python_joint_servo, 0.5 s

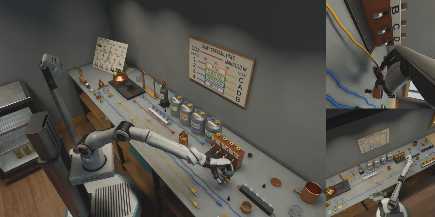R joints 29 52 58 33 22 -104, 873 -423 864, 32 -59 -74, 90 42 6, 3, tips 24 48 154, 26 82 157, 9 64 89, -15 61 80, -31 60 72. Torso joints 388. Base. Camera 395 -1112 2029, 13 78 -61, 98 -21 -6
arm.servo_j([0.508, 0.902, 1.008, 0.572, 0.383, -1.816])
arm.gripper.move(0.003)
arm.move_thumb(0.024, 0.048, 0.154)
arm.move_index(0.026, 0.082, 0.157)
arm.move_middle(0.009, 0.064, 0.089)
arm.move_ring(-0.015, 0.061, 0.080)
arm.move_little(-0.031, 0.060, 0.072)
torso.move(0.388)
base.move(0.000, 0.000, 0.000)

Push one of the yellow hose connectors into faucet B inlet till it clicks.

arm.servo_j([0.508, 0.903, 1.007, 0.569, 0.382, -1.813])
arm.gripper.move(0.000)
arm.move_thumb(0.026, 0.060, 0.149)
arm.move_index(0.028, 0.071, 0.151)
arm.move_middle(0.009, 0.063, 0.090)
arm.move_ring(-0.015, 0.061, 0.079)
arm.move_little(-0.030, 0.059, 0.072)
base.move(-0.001, 0.001, 0.000)
